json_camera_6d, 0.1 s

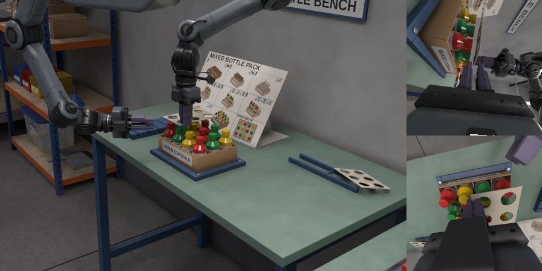R -57 -45 1618, -2 93 37, -61 -31 73, 7. L -174 -42 1643, 100 1 5, 3 -93 -37, 14. Base. Camera 704, 3 -93 -37
{"right": {"position": [-0.057, -0.045, 1.618], "rotation": [-0.790, 0.211, -0.575, -0.612, -0.305, 0.729], "gripper": 0.007}, "left": {"position": [-0.174, -0.042, 1.643], "rotation": [-0.045, -0.372, 0.927, 0.026, -0.928, -0.371], "gripper": 0.014}, "base": [0.000, 0.000, 0.000]}

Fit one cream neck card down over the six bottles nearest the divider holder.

{"right": {"position": [-0.063, -0.042, 1.623], "rotation": [-0.792, 0.209, -0.574, -0.610, -0.306, 0.731], "gripper": 0.005}, "left": {"position": [-0.174, -0.042, 1.643], "rotation": [-0.044, -0.372, 0.927, 0.025, -0.928, -0.371], "gripper": 0.014}, "base": [0.000, 0.000, 0.000]}
